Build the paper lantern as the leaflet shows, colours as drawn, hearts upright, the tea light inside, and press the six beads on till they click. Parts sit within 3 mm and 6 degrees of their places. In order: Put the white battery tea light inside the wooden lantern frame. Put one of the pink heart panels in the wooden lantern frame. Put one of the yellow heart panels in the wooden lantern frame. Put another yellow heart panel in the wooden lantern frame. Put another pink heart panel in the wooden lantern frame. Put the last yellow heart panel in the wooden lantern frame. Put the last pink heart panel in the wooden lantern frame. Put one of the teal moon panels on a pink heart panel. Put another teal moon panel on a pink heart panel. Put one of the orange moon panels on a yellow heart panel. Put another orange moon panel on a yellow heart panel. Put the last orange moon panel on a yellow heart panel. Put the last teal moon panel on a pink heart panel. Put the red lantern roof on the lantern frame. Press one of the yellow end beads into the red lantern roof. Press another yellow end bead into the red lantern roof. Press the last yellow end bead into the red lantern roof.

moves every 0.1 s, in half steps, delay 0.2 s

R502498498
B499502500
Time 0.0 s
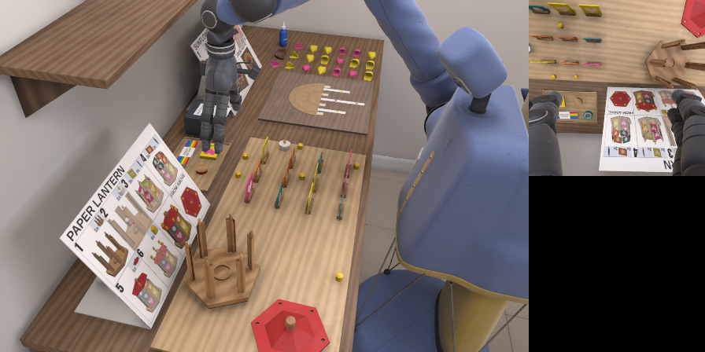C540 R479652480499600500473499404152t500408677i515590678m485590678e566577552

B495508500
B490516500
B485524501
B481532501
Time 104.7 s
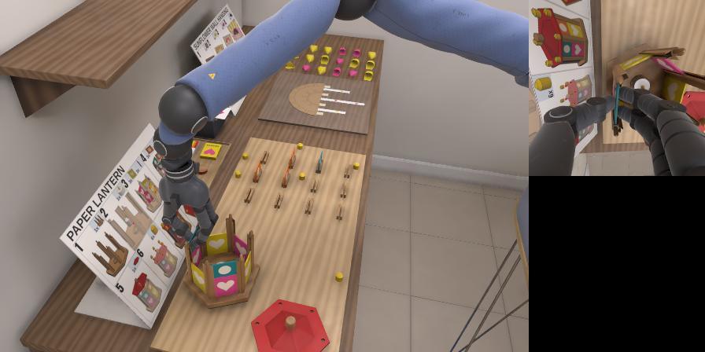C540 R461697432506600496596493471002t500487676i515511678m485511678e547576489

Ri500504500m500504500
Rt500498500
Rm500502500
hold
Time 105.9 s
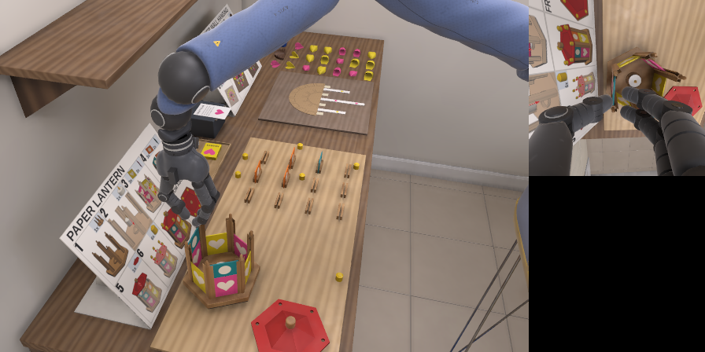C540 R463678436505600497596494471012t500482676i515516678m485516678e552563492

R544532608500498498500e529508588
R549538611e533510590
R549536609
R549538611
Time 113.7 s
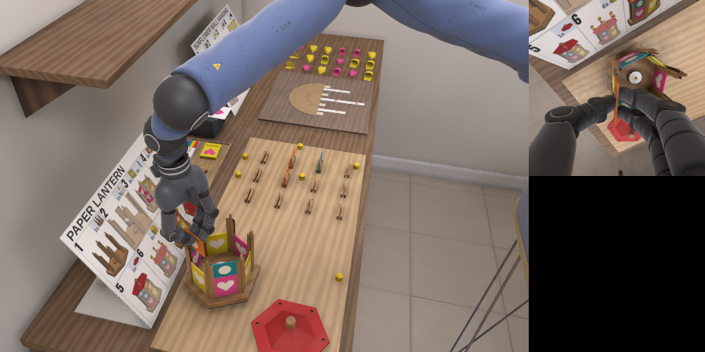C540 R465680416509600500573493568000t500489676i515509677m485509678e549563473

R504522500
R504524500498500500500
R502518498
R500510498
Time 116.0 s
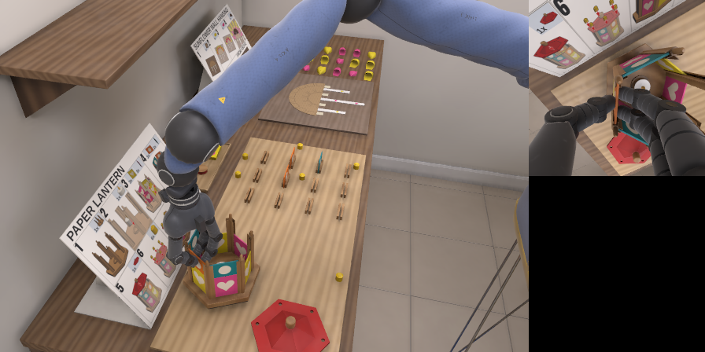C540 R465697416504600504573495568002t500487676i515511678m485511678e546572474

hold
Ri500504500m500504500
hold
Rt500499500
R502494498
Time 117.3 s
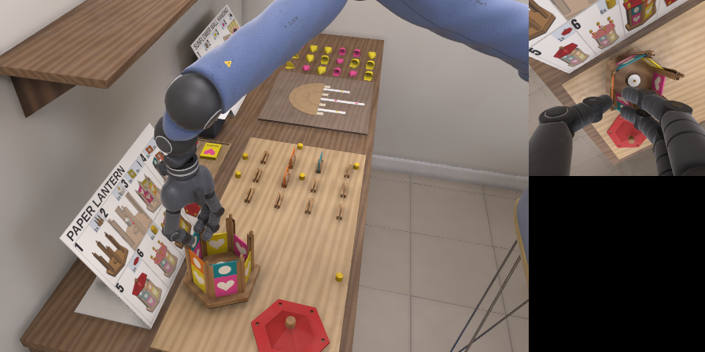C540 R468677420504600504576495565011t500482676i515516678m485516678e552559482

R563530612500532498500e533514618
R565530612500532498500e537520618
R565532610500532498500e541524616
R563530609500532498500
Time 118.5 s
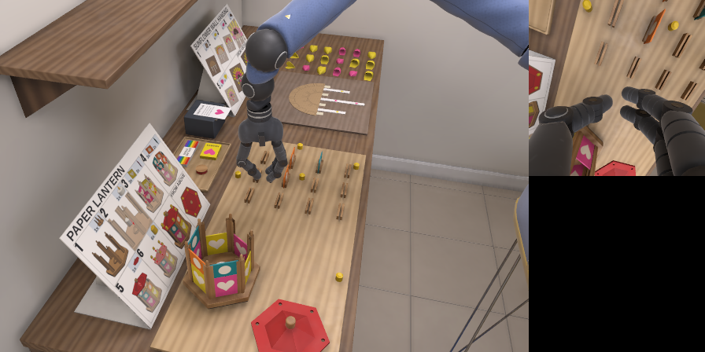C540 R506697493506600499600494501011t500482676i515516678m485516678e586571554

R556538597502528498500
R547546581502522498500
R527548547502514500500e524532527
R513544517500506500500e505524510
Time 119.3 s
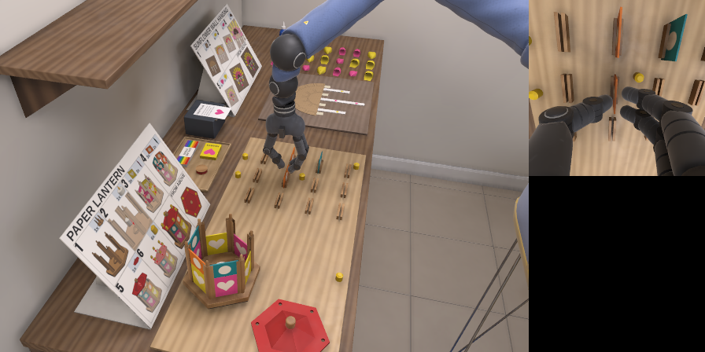C540 R520713520507600498596493474011t500482676i515516678m485516678e601581570

hold
hold
R500496496
hold
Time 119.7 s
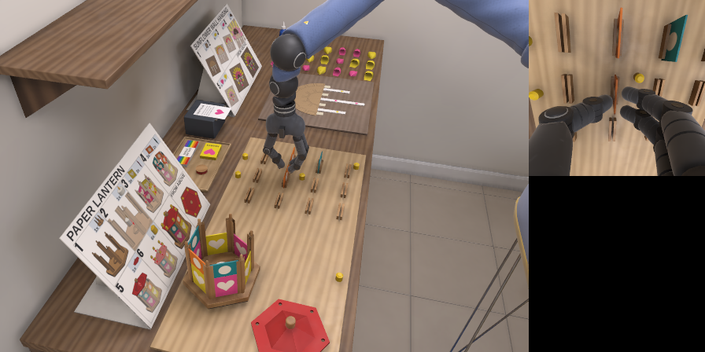C540 R520713520507600498596493474011t500482676i515516678m485516678e601581570

hold
hold
R502510496
R500524496
R500532498
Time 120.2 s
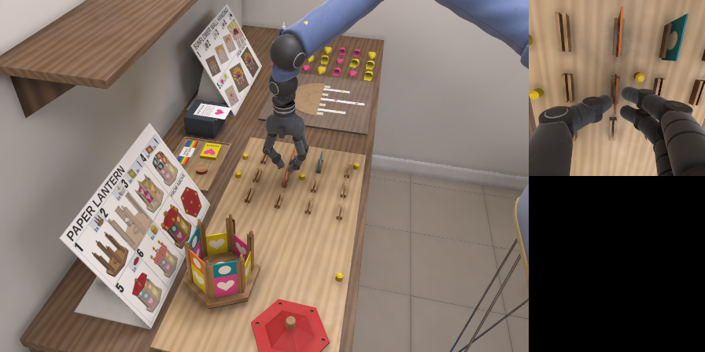C540 R520713520507600498596493474011t500482676i515516678m485516678e601582570

R502528498
R502514498
hold
R502496496
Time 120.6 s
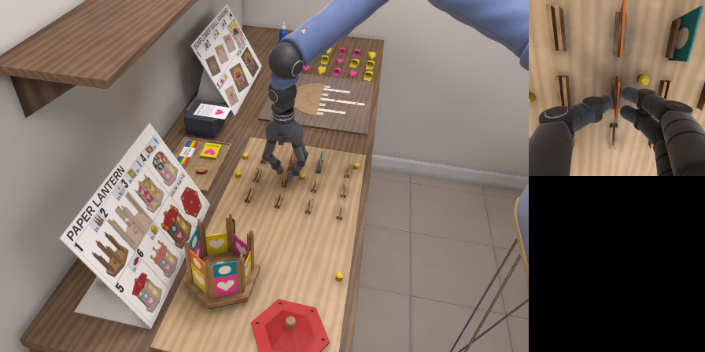C540 R520720520507600498596493474011t500482676i515516678m485516678e599585569

hold
Rt500503500i500497500m500496500
Rt500504500i500496500m500495500
Rm500495500
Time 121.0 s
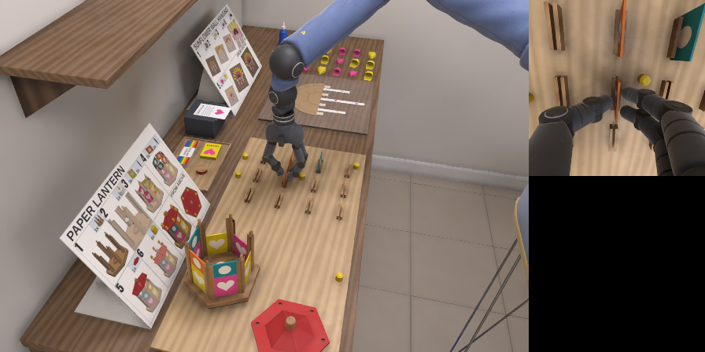C540 R520720520507600498596493474011t500482676i515516678m485516678e599585569

Rt500504500i500496500m500495500
Rt500504500i500496500m500495500
Rt500504500i500496500
R502494498t500499500i500495500m500500499
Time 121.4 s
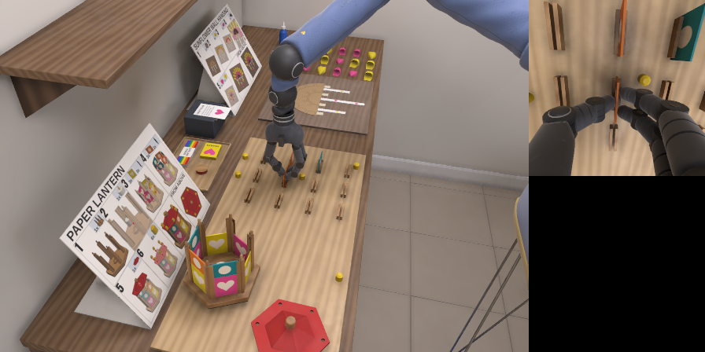C540 R520720520507600498596493474002t500487676i515512678m485511678e599585569

R502476498t500504498i500497499m500496498
R500456496t500510495i500494497m500492496
R495432480t500515493i500492495m500489495e499464490
R490420461t500513494i500492496
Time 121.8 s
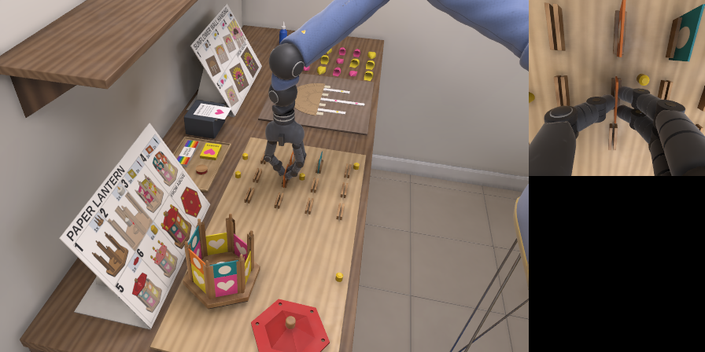C540 R520717520507600498596493474000t500487676i515509678m485510678e600583570

R482426427500502500500m500490496
R474442401i500491496
R467452388e443476447
R465456386498500500500e443480445
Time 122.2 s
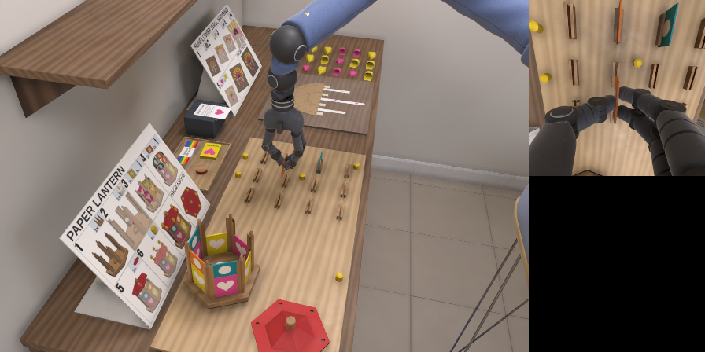C540 R517702508506600497596494473000t500489676i515509677m485509678e595575564

R469456386496502500500e445482443
R471456387496502500500
R469456388
R467458386496500502500
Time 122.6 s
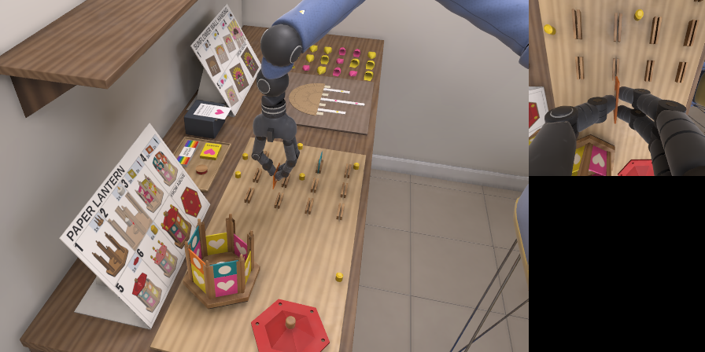C540 R510693484506600496596493472000t500489676i515509677m485509678e583570550

R467458384e450488435
R469458386496502500500e452484431
R469456388e454486429
R469458388498502502500e454490427
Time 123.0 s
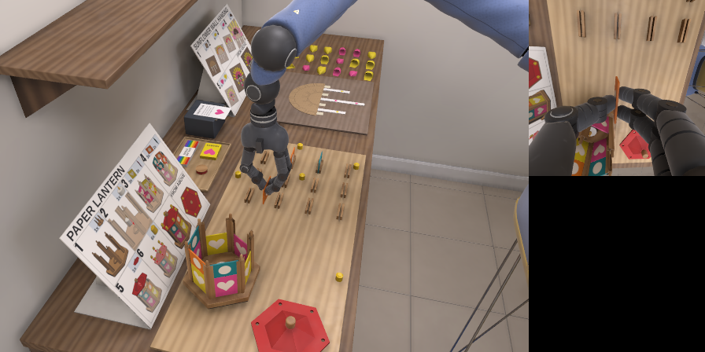C540 R503684459505600494596494472000t500489676i515509677m485509678e572566535

R469460388498502502500e455490422
R472466391496500502500e463476418
R477486409e473470423
R482506433498502502500e477492443
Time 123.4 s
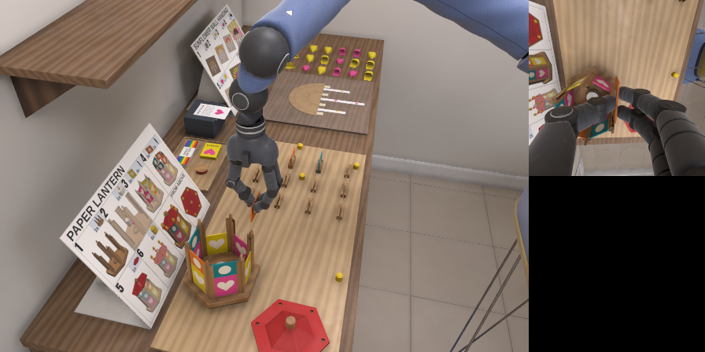C540 R496675435505600492596493471000t500489676i515509677m485509678e563561517

R490524463
R497532488
R502522500
hold
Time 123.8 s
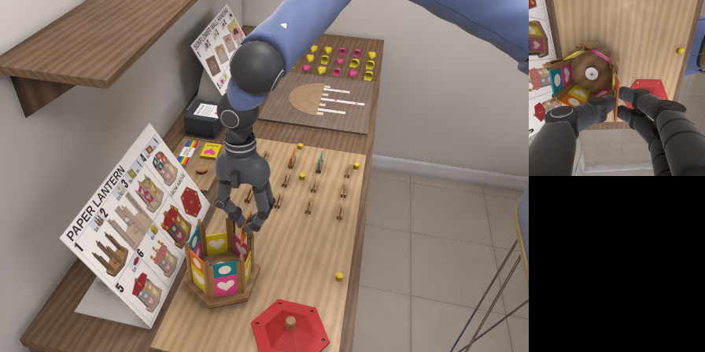C540 R492678422504600492595494471000t500489676i515509677m485509678e559562509

hold
hold
hold
hold
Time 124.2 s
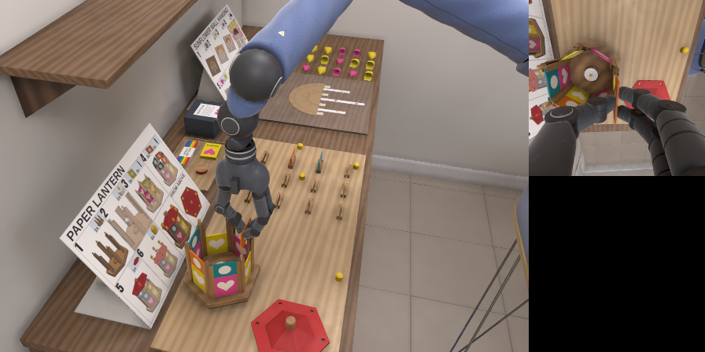C540 R492680423504600491595494471000t500489676i515509677m485509678e559562509

hold
R502498500
hold
hold
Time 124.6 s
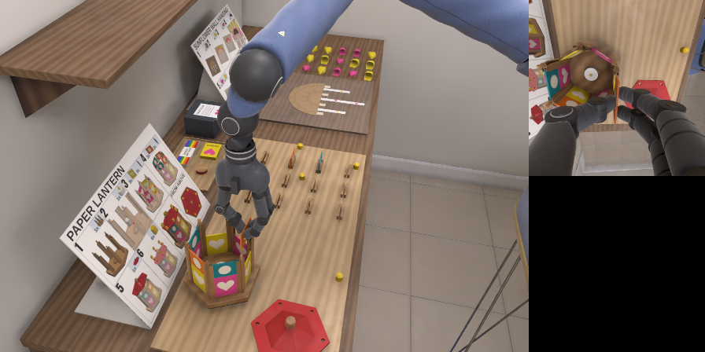C540 R492680423504600491595494471000t500489676i515509677m485509678e559563510

hold
R502510498496498500500
R504522498494496498500
R504524500496496498500
R502516498
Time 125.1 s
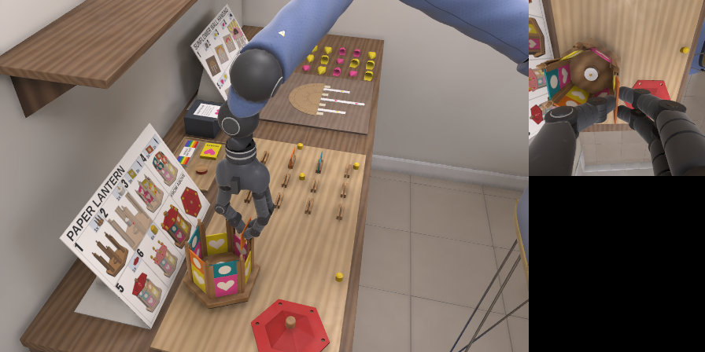C540 R493682423504599489596493472000t500489676i515509677m485509678e559565511

R502508498
R504506500
R504508500502500500500
R502514496506500500500
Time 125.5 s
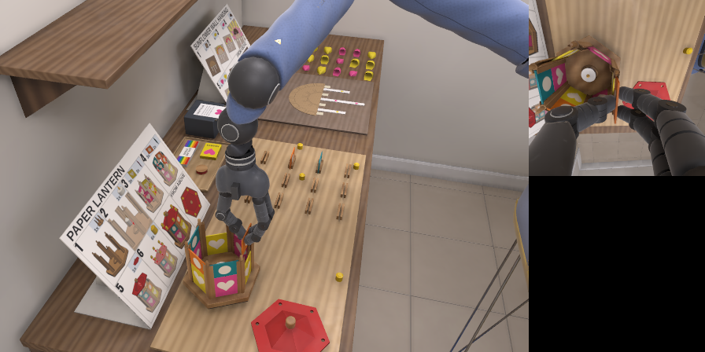C540 R493686423505599488596492473000t500489676i515509677m485509678e558567512

R500524492508500498500
R500532492510500497500
R500534494508500498500
R502532496e487516481
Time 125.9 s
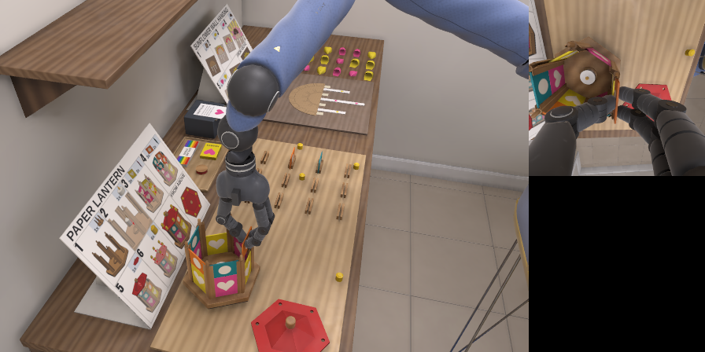C540 R493690423506600492596492473000t500489676i515509677m485509678e555569507

R502524498
R502514498
R502506500
hold
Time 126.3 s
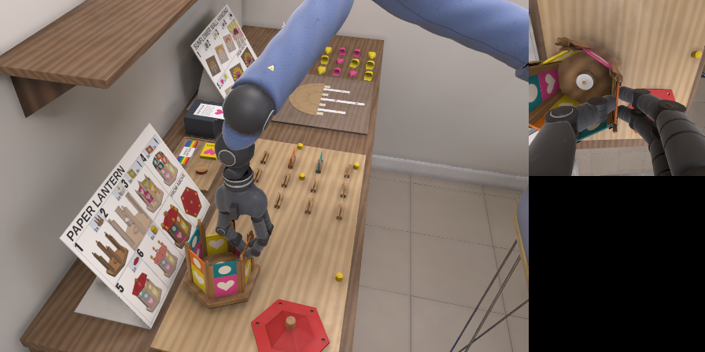C540 R492697422507600495596492473000t500489676i515509677m485509678e554571505

hold
hold
R502498498t500506497i500495498m500495498
Rt500501500i500499500m500499500
Rt500498500i500502500m500502500
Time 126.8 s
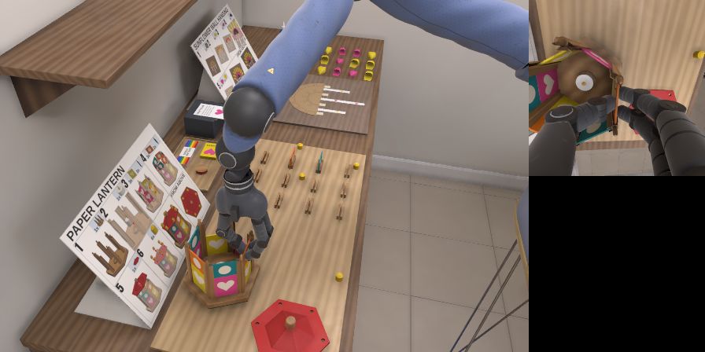C540 R492697422507600495596492473000t500489676i515509677m485509678e554571505

Rt500497500i500503500m500503500
Rt500496500i500504500m500504500
Rm500503500
Ri500503500m500504500
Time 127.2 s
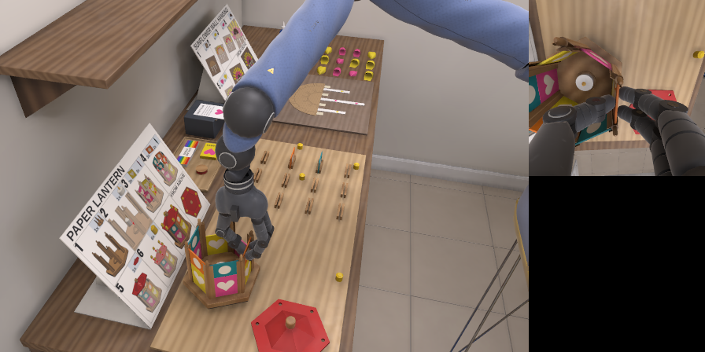C540 R492697423507600495596492473004t500485676i515512677m485512678e554571505

Rt500499500i500503500m500503500
R502486498t500499500
R502462498
R502440502m500501500
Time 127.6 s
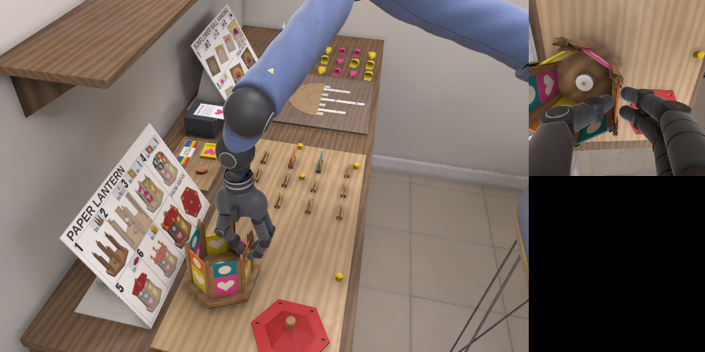C540 R493696423507600495596492473010t500483676i515516678m485516678e554571505

R504424508
R512432533
R522464573502500500500e533474552
R530496600e540490574
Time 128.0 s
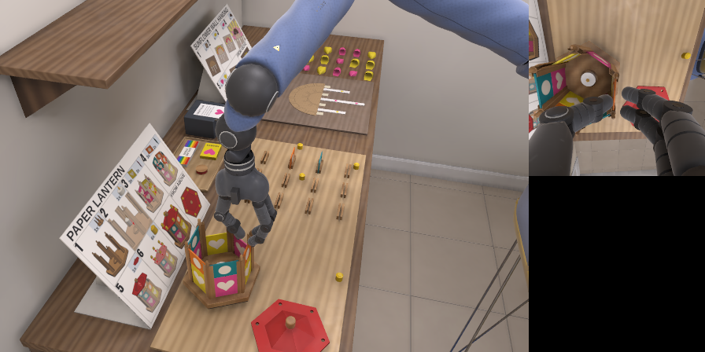C540 R494683426506600495596493472011t500483676i515516678m485516678e558563509

R535514616e545502585
R537522622
R537526622502498498500
R539526620
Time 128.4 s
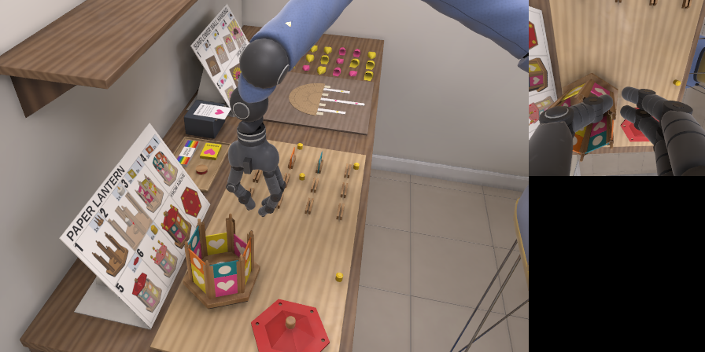C540 R500685451506600495596493473011t500483676i515516678m485516678e569562528

R537524618e555510575
R537524622e558508573
R539524624502500500500
R539524622
